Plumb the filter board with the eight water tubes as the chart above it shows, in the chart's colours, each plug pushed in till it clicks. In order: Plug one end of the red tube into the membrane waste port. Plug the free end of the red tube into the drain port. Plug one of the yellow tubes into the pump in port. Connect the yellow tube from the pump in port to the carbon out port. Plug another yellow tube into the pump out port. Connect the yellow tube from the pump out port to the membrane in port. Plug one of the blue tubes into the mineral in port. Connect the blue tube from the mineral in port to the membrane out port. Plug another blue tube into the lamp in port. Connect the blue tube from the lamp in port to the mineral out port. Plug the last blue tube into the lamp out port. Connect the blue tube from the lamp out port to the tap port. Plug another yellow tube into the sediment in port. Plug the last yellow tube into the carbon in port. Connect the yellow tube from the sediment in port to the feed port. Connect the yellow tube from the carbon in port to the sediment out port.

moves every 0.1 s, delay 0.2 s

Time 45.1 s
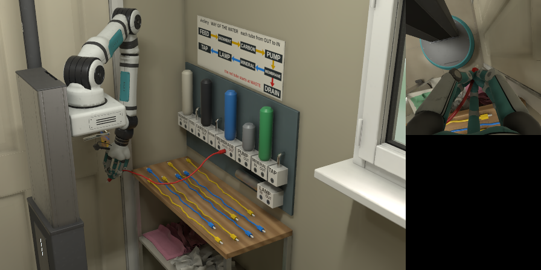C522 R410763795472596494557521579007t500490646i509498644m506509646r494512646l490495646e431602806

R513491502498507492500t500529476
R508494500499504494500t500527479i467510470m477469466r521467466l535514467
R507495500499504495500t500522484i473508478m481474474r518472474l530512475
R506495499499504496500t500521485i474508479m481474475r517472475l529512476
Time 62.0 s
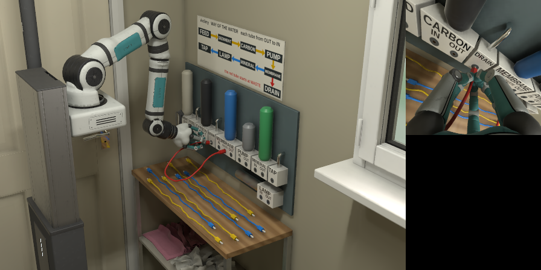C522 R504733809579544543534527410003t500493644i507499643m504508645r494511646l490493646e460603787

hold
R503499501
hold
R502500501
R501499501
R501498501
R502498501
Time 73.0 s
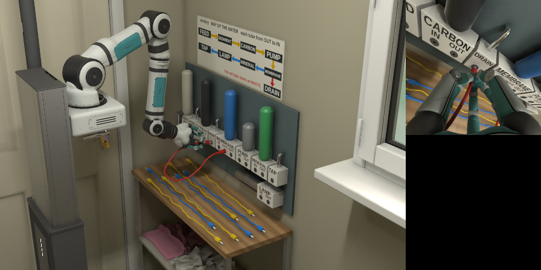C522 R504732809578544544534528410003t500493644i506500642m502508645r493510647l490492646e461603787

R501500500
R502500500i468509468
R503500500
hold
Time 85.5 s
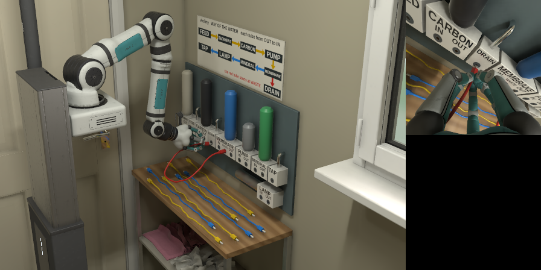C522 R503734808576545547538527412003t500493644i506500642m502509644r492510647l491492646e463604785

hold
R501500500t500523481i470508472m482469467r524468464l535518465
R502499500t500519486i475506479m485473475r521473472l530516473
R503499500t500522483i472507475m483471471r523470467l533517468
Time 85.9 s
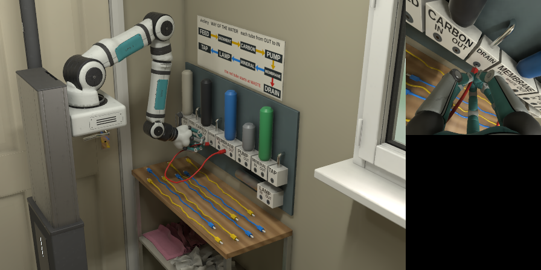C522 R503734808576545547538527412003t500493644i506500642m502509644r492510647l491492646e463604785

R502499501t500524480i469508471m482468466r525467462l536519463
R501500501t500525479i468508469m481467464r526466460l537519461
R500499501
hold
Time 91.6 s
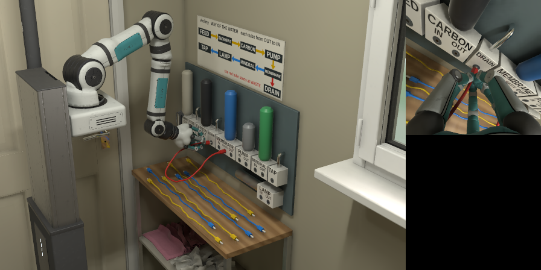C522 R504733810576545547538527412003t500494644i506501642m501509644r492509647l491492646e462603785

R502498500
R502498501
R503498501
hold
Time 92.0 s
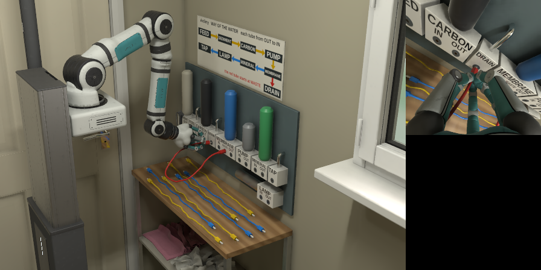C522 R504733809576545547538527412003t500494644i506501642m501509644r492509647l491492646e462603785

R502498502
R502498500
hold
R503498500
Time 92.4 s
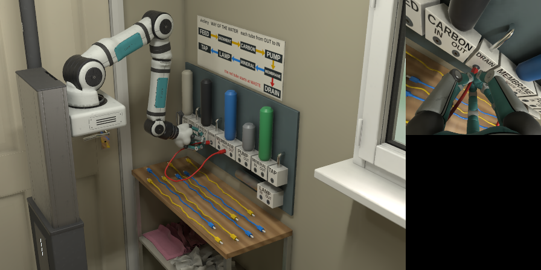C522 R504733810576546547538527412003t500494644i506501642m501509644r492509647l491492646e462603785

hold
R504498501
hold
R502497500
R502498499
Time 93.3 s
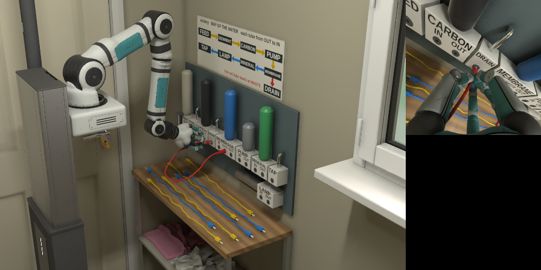C522 R504733809576546547538527412003t500494644i506501642m501509644r492509647l491492646e462603785

hold
R504498499
R504498498
R503498498
R502499498
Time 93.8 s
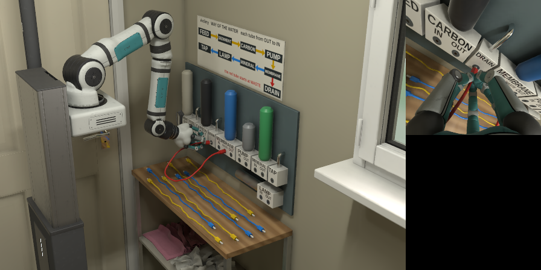C522 R504733809575546547538527412003t500494644i506501642m501509644r492509647l491492646e463603785

R503499497
R502499497
R501500497
R502499498
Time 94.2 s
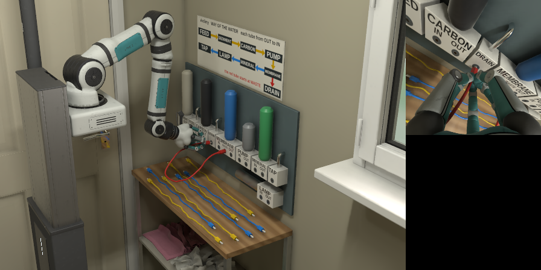C522 R504733809575546547539527412003t500493644i506501642m501509644r492509647l491492646e463603784

R502498499
R503498500
R503499500
R504499500
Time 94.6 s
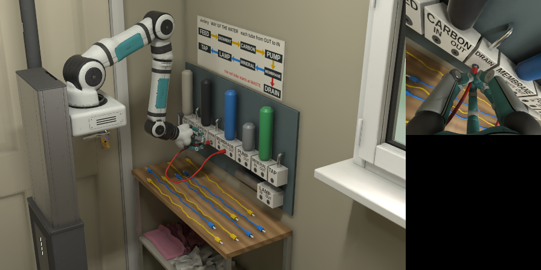C522 R504733809575545547539527412003t500493644i506501642m501509644r492509647l491492646e463603784

hold
R502501499
R502502499
hold
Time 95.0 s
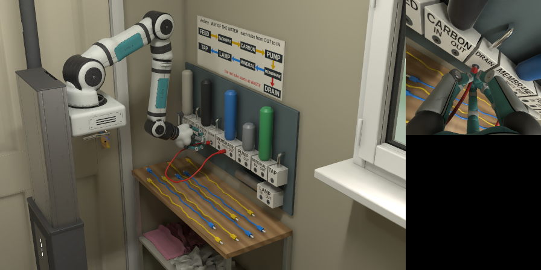C522 R504733809575545547539527412003t500494644i506501642m501509644r491509647l491492646e463603784

R500501500
R501499499
R503499498t500525479
R503499499
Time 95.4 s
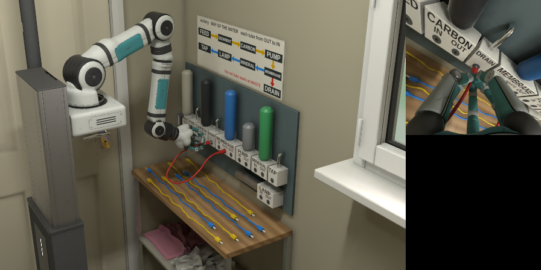C522 R504734809576545547539528412003t500494644i506501642m501509644r491510647l491492646e463604785

hold
R504499500
R503500500
R501500500
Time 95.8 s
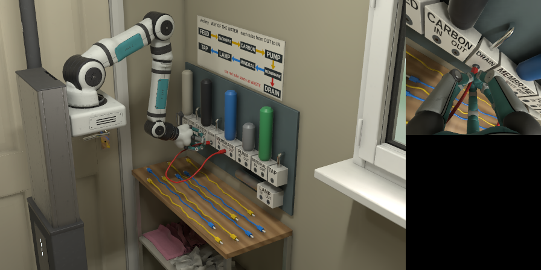C522 R504733809576545547539527412003t500494644i506501642m501509644r491510647l491492646e463604785

hold
R502499500
R503499501
hold
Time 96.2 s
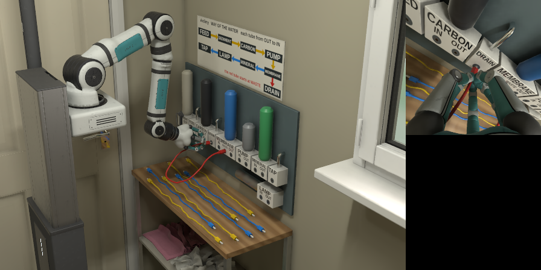C522 R504733809576545547539527412003t500494644i506501642m501509644r491510647l491492646e463604785

hold
R502500501
R501499501
hold
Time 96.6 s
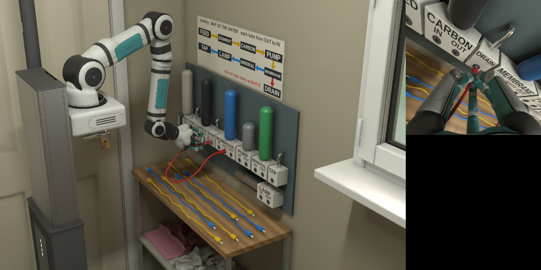C522 R504733809576545547538527412003t500494644i506501642m501509644r491510647l491492646e463604785

R502499501
hold
R503499501
R503499502
R501498502
R501499501
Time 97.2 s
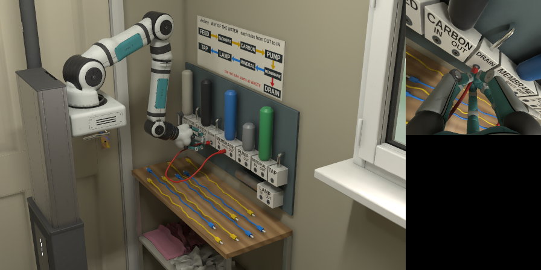C522 R504733809576545547538527412003t500494644i505501642m501509644r491509647l491492646e462604785

hold
R503499501
hold
hold
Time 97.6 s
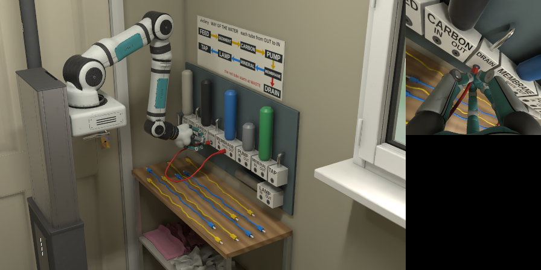C522 R504733810576545547538527412003t500494644i505501642m501509644r491509647l491492646e462604785

hold
R501498502
R501498501
R502498501
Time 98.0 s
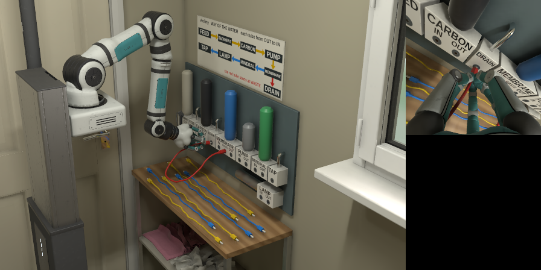C522 R504733810576545547538527412003t500494644i505501642m501509644r491509647l491492646e462603785

hold
R503498501
hold
R502498502
R501497501
hold
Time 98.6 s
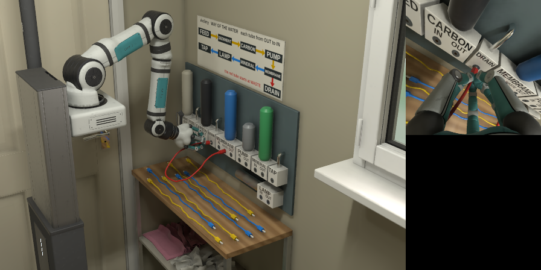C522 R504733810576546547538527412003t500494644i505501642m501509644r491509647l491492646e462603785

R502498500
R503498500
R503498501
hold
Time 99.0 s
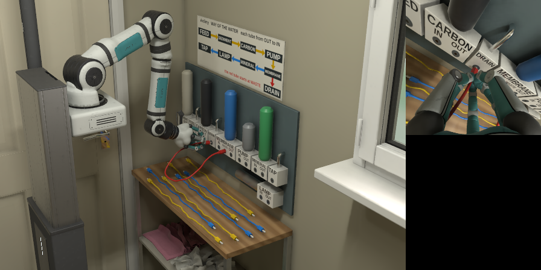C522 R504733810576546547538527412003t500494644i505501642m501509644r491509647l491492646e462603785

R502497501
hold
R502497500
R503498500
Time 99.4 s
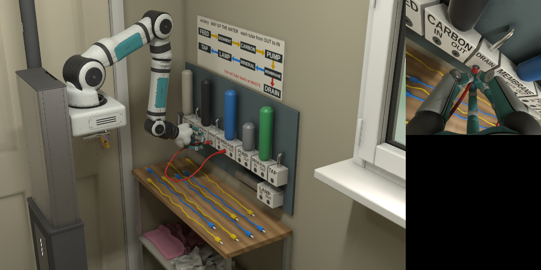C522 R504733810576546547538527412003t500494644i505501642m501509644r491509647l491492646e462603785

hold
R504498501
R503497501
R502496500
R502497499
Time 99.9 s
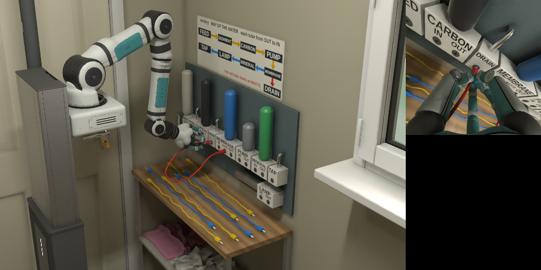C522 R504733810576546547538527412003t500494644i505501642m501509644r491509647l491492646e462603785

R503498500
hold
R504498501
hold
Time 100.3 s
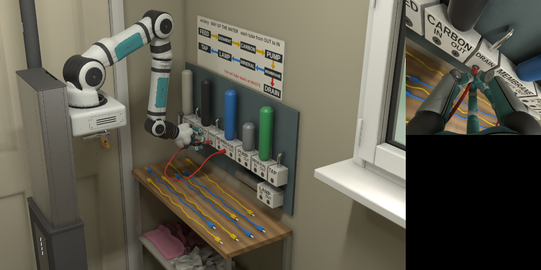C522 R504733809576546547538527412003t500494644i505501642m501509644r491509647l491492646e462603785

R503497500
R503497499
R503497498
R502496498
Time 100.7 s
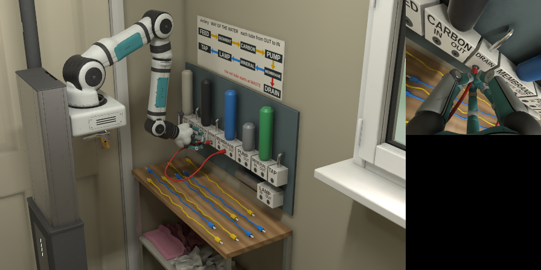C522 R504733809575546547538527412003t500494644i506501642m501509644r491509647l491492646e463602784

hold
hold
hold
hold
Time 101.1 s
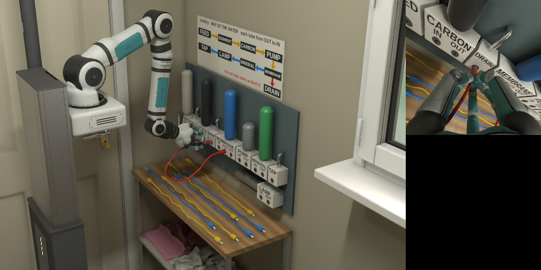C522 R504732809575546547539527412003t500494644i505501642m501509644r491509647l491492646e463602784

R503497500
R505497501
R507497502
R508497503
R509497503
R510497504
hold
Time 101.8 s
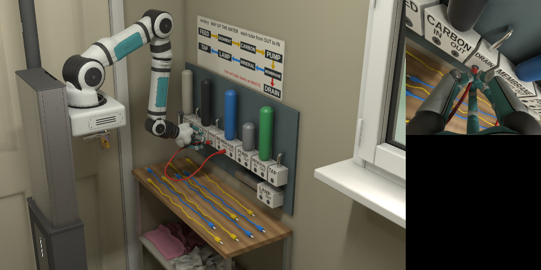C522 R504732809575546547539527412003t500494644i505501642m501509644r491509647l491492646e463602784

hold
R505498500
R500498498
R496498495
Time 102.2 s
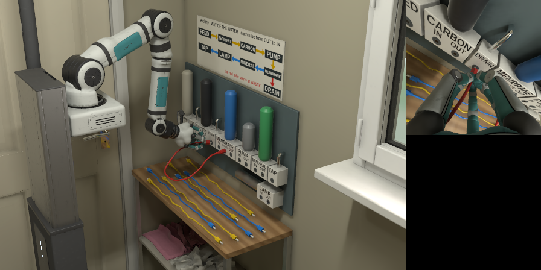C522 R504732809575547547539527412003t500494644i505501642m501509644r491509647l490492646e463602784

R492498493
R491498492
R492498494
R496499497t500521484i473506476m485471472r523471468l532517469
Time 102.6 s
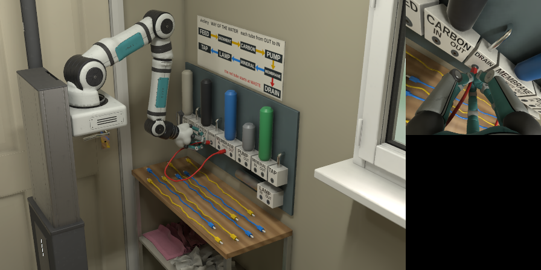C522 R504732809576545547538527412003t500494644i505501642m501509644r491509647l491492646e463602785

Rt500517488i478505482m487475478r521474475l528516476
hold
Rt500517487r521474474
Rl529516475
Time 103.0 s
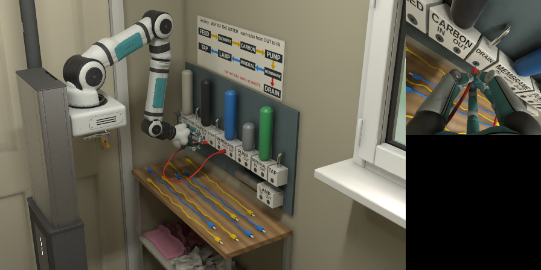C522 R501732807576545547538527412003t500493644i506501642m501509644r491509647l490492646e462603785

hold
R499499498500500501500
R497501498499500503500
R495503498497501505500
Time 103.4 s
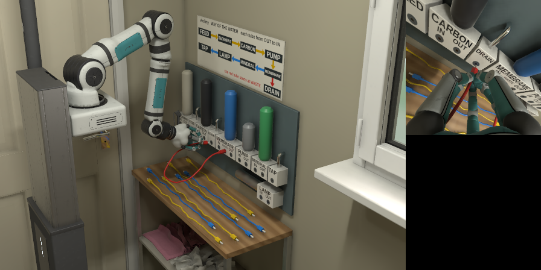C522 R501732807576545547538527412003t500493644i506501642m501509644r491510647l490492646e462603785

R499503500497501504500
R505502502
R507502502
R505502501
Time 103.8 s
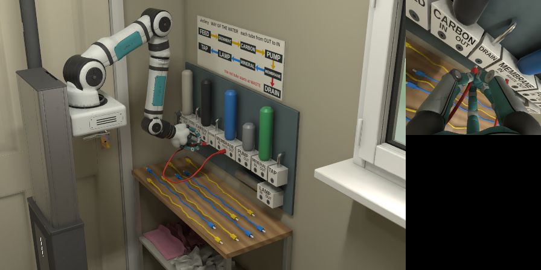C522 R500733807574550545536527411003t500493644i506501642m501509644r491510647l490492646e461601785

R503502499
R503501499
R502500499
R502500500
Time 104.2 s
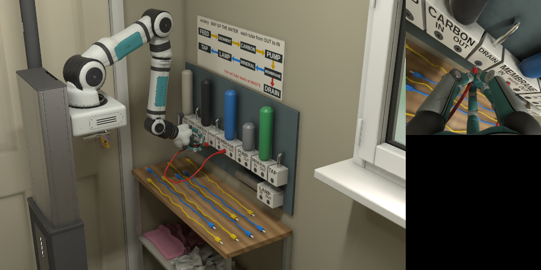C522 R503735808574551545536526411003t500493644i506501642m501509644r491510647l490492646e462602785

R502499500
R503498501t500519486i476505480m486473476r522473472l530516473
R504498502t500522483i472506475m484470471r524470467l533518468
R506498502501500500500t500524480i470507471m482468466r526468462l536519463
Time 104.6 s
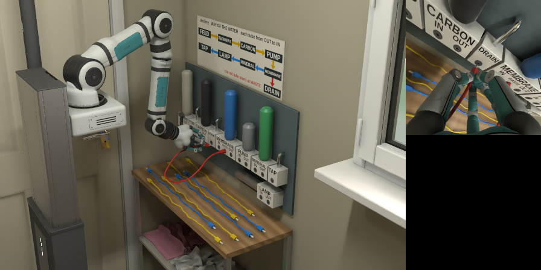C522 R503735808574551545536526411003t500493644i506501642m501509644r491510647l490492646e462602784

R507498503t500525479i468508469m482467464r527466460l537519461
R509499504
hold
hold
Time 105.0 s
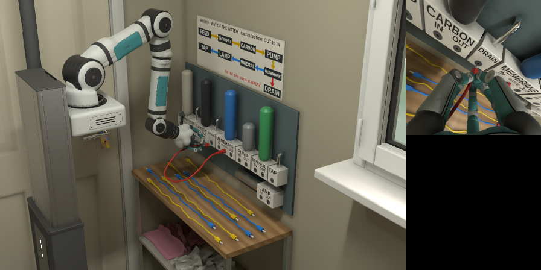C522 R503735809573551545536527411003t500494644i506501642m501509644r491509647l490492646e462601784

hold
R505499502
R501499499
R498499497
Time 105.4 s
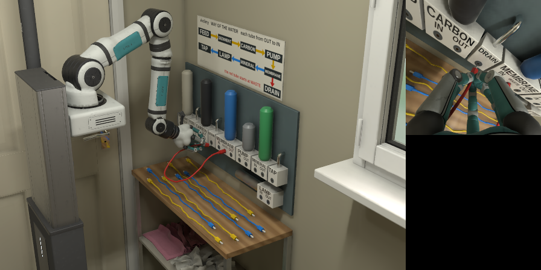C522 R503735809573552545536527411003t500494644i505501642m501509644r491509647l490492646e462601784

R495498496
R494497497t500523481i470507472m483469467r525468463l535519464
R495496498t500518486i476505480m487473476r522473472l530516473
Rt500517487i477505482m487475478r521474474l528516475
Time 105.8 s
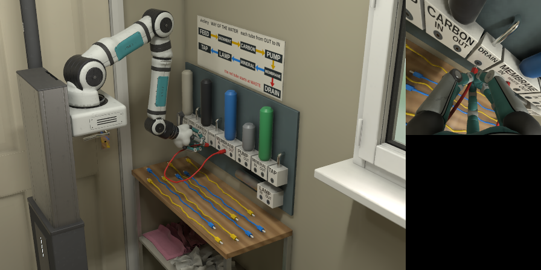C522 R503735808573551545536527411003t500494644i505501642m501509644r491509647l491492646e462601784

R500499499
R502500500
R503500499l529516475
R502501499
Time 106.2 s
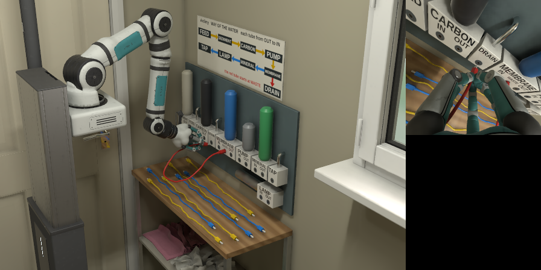C522 R502734808574551545536527411003t500493644i506501642m501509644r491509647l490492646e461601785

R502501499
R502501499
R502502499
R502501499
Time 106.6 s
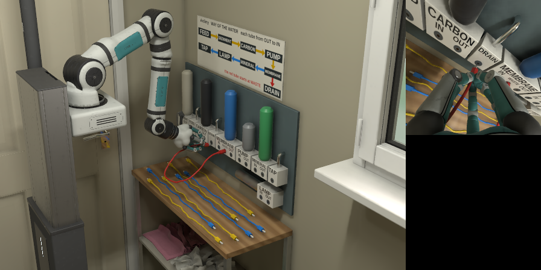C522 R503735808574551545536527411003t500493644i506501642m501509644r491509647l490492646e462601785

R502499500
Rt500519486i476505480m486473476r522473472l530516473
R503497501t500522483i472506475m484470471r524470467l533518468
R504497502t500524480i470507471m483468466r526468462l536519463
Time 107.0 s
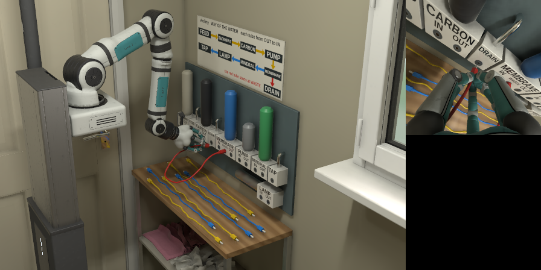C522 R503735808573551545536527411003t500493644i506501642m501509644r491509647l490492646e462602784

R505497503t500525479i468508469m482467464r527467460l537519461
R507498503
R509499504
hold
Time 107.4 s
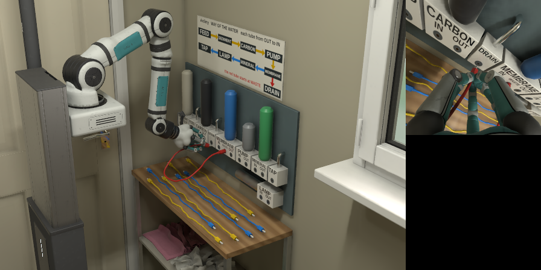C522 R504735809573552545536527411003t500494644i505501642m501509644r491509647l490492646e462601784

hold
hold
hold
R505499502
R501499499
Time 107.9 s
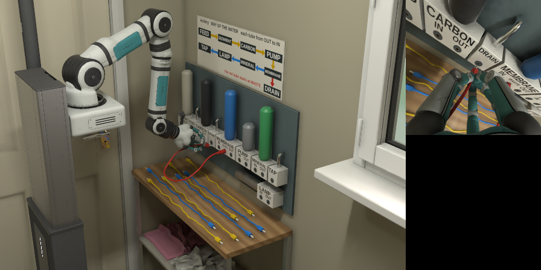C522 R504735809573552545536527411003t500494644i505501642m501509644r491509647l490492646e462601784

R498499497
R496499496
Rt500523481i471507472m483469467r525469463l535519465
R497499497t500518486i476505480m487473476r522473472l530516473
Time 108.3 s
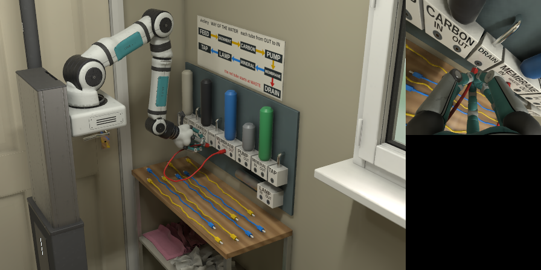C522 R504735808573551545536527411003t500494644i505501642m501509644r491509647l491492646e462601784

Rt500517487i478504481m487474477r521474474l528516475
hold
Rm487474478
Ri477505482
